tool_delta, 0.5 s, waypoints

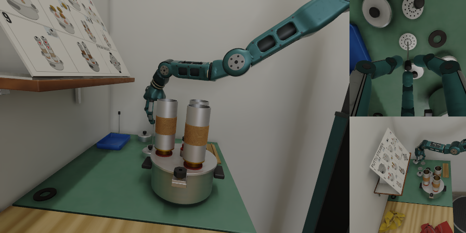R -81 207 795, 0 100 0, 74 0 -67, 22, tips 0 -18 153, 17 10 153, -17 10 153. Base. Camera 341, 2 22 97, 100 -7 0

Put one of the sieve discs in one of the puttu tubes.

R500500500500500500478t500511500i491495500m509495500 B500500500
